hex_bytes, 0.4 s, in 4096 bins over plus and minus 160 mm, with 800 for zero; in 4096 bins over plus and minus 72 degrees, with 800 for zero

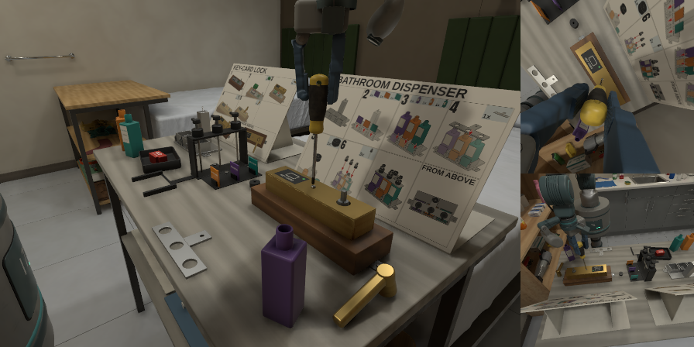R 116 96 549, -1 100 -1, 98 0 -20, 31. Camera 357, -1 40 92, 100 2 0

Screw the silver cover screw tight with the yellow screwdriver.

8617517FB7F8803259C38
